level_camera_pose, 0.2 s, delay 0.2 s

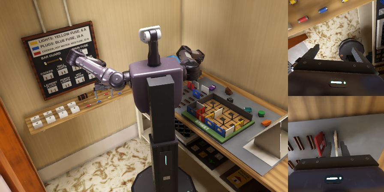R 362 1136 1837, 0 100 0, 83 0 56, 30. L -396 1038 1582, 0 100 0, 99 0 15, 110. Base. Camera 1189, -4 56 83, 100 8 0
R591784709500600500583500556030 L401760646500600500599500515110 B500500500

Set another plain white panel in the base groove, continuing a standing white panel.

R591784709501600500583499556000
